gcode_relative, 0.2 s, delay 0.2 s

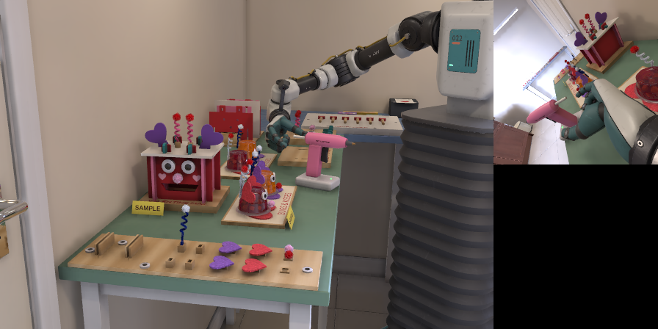R 408 -273 109, -5 96 -26, 100 3 -8, 52, tips 15 1 125, 15 92 126, 6 44 74, -10 40 66, -21 39 60. Base. Camera 1346 811 434, -56 -78 -27, -81 58 0

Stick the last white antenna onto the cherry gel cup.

G91 G1 X0.8 Y7.1 Z-1.4 A1.1 B-0.7 C0.1 S51.3
